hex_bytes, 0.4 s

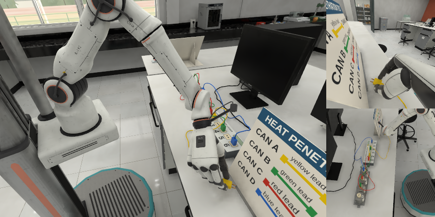R 187 536 341, 45 87 -21, -43 1 -90, 8, tips 22 47 177, 22 88 178, 9 64 89, -14 61 79, -31 59 72. Camera 590, -2 56 83, 100 4 0

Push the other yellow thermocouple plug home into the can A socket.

73B6D4644896730536FF880B8068028007EF802800800800800800800800800800
